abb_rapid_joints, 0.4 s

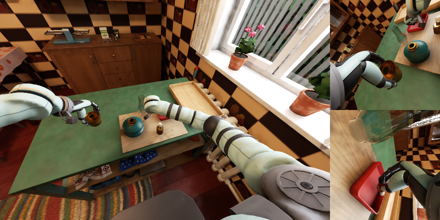R joints 58 30 -50 81 45 -112 78, 604 -210 798, -3 -53 -85, 100 -5 -1, 11, tips 12 27 105, 18 50 106, 3 51 105. L joints 86 69 -75 114 84 -61 60, 525 140 943, 0 0 -100, -87 50 0, 51, tips 12 -7 105, 18 -71 105, 3 -70 105. Torso joints 206. Base. Camera 154 -38 1327, 62 -26 -74, -33 -94 5
T_ROB_R: MoveAbsJ [58.5,30.5,-50.3,80.9,44.6,-111.5,77.6], vmax, fine, tool0;
T_ROB_R: g_MoveTo 11.2;
T_ROB_R: Set_thumb [12.4,26.8,104.9];
T_ROB_R: Set_index [17.9,49.9,105.8];
T_ROB_R: Set_middle [3.2,51.2,104.9];
T_ROB_L: MoveAbsJ [86.4,69.1,-75.2,113.7,84.3,-61.2,59.9], vmax, fine, tool0;
T_ROB_L: g_MoveTo 50.9;
T_ROB_L: Set_thumb [12.4,-7.1,104.5];
T_ROB_L: Set_index [17.8,-71.1,105.3];
T_ROB_L: Set_middle [3.4,-70.2,105.1];
Set_torso [205.6];
Set_base [0.0,0.0,0.0];

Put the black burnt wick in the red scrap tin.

T_ROB_R: MoveAbsJ [57.9,30.0,-52.0,78.8,42.6,-108.0,77.5], vmax, fine, tool0;
T_ROB_R: g_MoveTo 10.3;
T_ROB_R: Set_thumb [12.5,25.8,104.9];
T_ROB_R: Set_index [17.9,51.1,106.0];
T_ROB_R: Set_middle [3.2,52.2,104.9];
T_ROB_L: MoveAbsJ [86.3,69.1,-75.3,113.6,84.3,-61.2,59.9], vmax, fine, tool0;
T_ROB_L: g_MoveTo 35.9;
T_ROB_L: Set_thumb [13.7,-24.2,103.2];
T_ROB_L: Set_index [17.7,-59.0,104.3];
T_ROB_L: Set_middle [3.2,-64.5,104.4];
Set_base [0.0,-0.1,0.0];
